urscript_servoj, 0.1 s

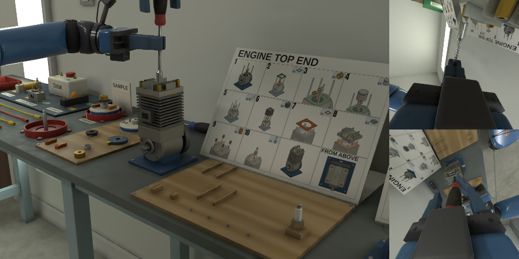R joints -27 56 62 0 -112 132, 650 79 376, 9 5 -99, -97 25 -8, 65. L joints 9 22 69 88 -77 92, 645 82 294, 36 -93 -3, 93 36 -1, 6. Torso joints 798. Base. Camera -45 -606 415, 72 61 -31, 65 -76 0
servoj([-0.4765, 0.9760, 1.0859, 0.0000, -1.9570, 2.2976]) # right
rq_move(78) # right
servoj([0.1518, 0.3892, 1.2022, 1.5314, -1.3521, 1.6132]) # left
rq_move(239) # left
set_torso([0.798])
set_base([0.000, 0.000, 0.0000])

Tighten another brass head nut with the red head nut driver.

servoj([-0.4596, 1.0002, 1.0426, -0.0007, -1.9549, 1.8036]) # right
servoj([0.1326, 0.3670, 1.2917, 1.4445, -1.2950, 1.7251]) # left
rq_move(255) # left
